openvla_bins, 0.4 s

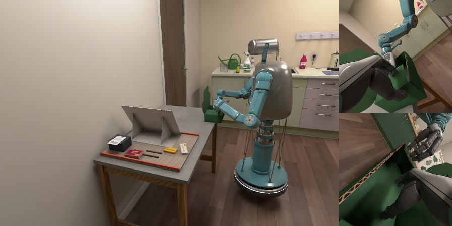R 418 20 1952, -24 86 46, -42 34 -84, 88, tips 12 -4 125, 20 101 125, 4 97 126. L 428 5 1804, 6 72 69, -14 69 -71, 55, tips 15 -12 124, 21 -83 125, 4 -82 125. Base. Camera 771, -6 -93 -37

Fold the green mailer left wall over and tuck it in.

128 128 128 128 128 128 225 128 128 129 128 128 128 128 128 128 127 144 139 79 130 154 142 128 128 128 128 128 128 128 128 128 128 128 128
